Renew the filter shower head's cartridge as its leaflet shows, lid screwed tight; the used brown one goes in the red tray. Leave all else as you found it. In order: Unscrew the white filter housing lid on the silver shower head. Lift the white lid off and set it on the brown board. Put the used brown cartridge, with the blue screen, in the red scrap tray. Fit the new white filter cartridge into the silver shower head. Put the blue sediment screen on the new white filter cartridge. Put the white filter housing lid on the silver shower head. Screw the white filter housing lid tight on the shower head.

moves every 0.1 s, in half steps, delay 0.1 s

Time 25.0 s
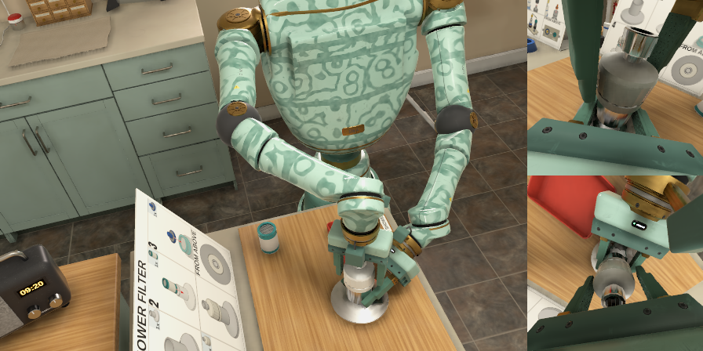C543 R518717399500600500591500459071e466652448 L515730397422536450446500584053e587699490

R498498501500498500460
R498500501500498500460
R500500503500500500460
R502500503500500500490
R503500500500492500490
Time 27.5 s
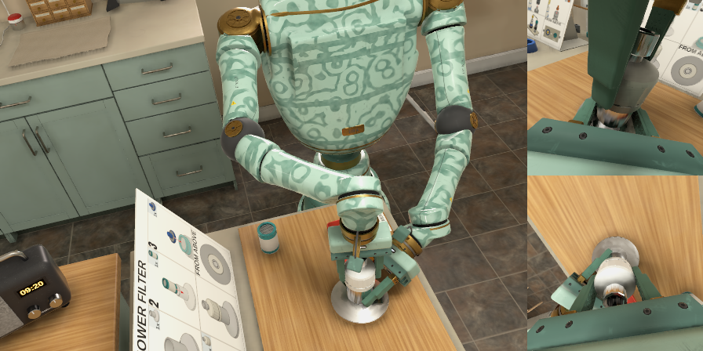C543 R517717399501600500402501479059e466664451 L515730397421536449446500584054e588699490

R502502503501384502500
R500502503501394502500
R501502502500434503500
R501502502500474503500
hold
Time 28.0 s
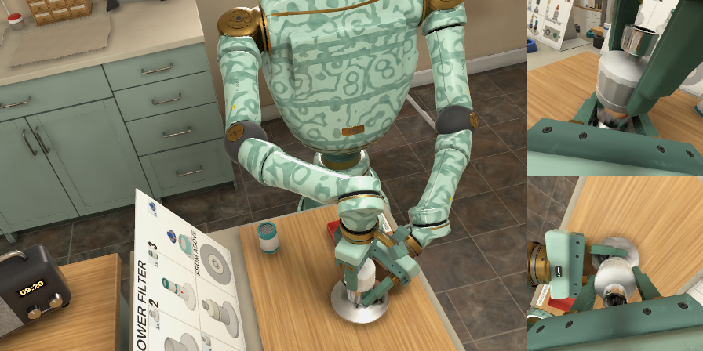C543 R517717399501600500448501415059e467666451 L515730397421536449446500584053e588699490

hold
R501502502498500501512
hold
hold
R500498503
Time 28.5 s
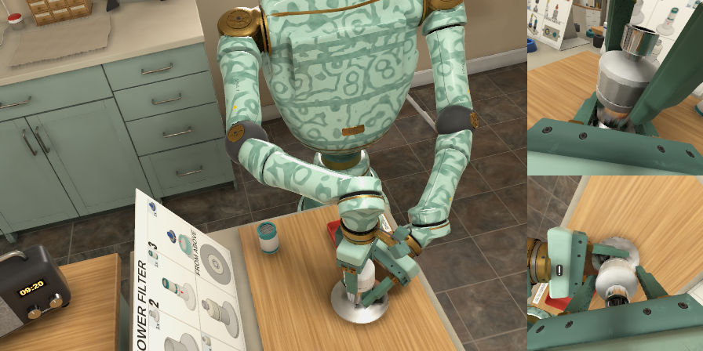C543 R518717399500600500449500414071e467666451 L515730397422536450446500584054e588699490

R500498503500506500500
R498498501500546500500
R498498501500588500500e498486497
R498498501498608501500
R500498500497612500500
